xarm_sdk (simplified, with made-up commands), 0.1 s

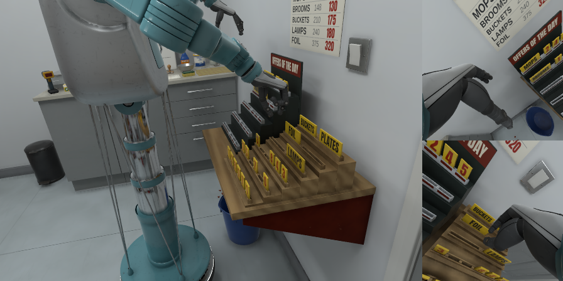R 460 -264 191, 9 -1 -100, 99 -10 9, 5, tips 15 33 124, 15 62 125, 6 43 74. L 432 221 398, 0 0 -100, -100 0 0, 96, tips 15 12 123, 21 -106 124, 4 -106 125. Base. Camera 164 -1015 479, 11 90 -42, 98 -16 -9
right.set_servo_cartesian([460.2, -263.9, 191.4, 174.7, -0.2, 84.0])
right.set_gripper_position(42)
right.move_thumb(14.9, 32.6, 124.1)
right.move_index(15.5, 61.6, 125.1)
right.move_middle(5.9, 43.1, 73.5)
left.set_servo_cartesian([432.3, 220.6, 397.9, 180.0, -0.1, -90.0])
left.set_gripper_position(850)
left.move_thumb(15.2, 12.0, 123.1)
left.move_index(21.2, -105.7, 124.2)
left.move_middle(4.1, -106.2, 125.3)
base.move(0.0, 0.0, 0.0)

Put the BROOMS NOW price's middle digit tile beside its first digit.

right.set_servo_cartesian([449.4, -314.8, 178.2, 174.7, -0.2, 83.9])
right.move_thumb(14.9, 32.3, 123.9)
right.move_index(15.1, 62.0, 124.9)
right.move_middle(5.7, 43.2, 73.4)
left.set_servo_cartesian([432.4, 220.6, 397.8, 180.0, 0.0, -90.0])
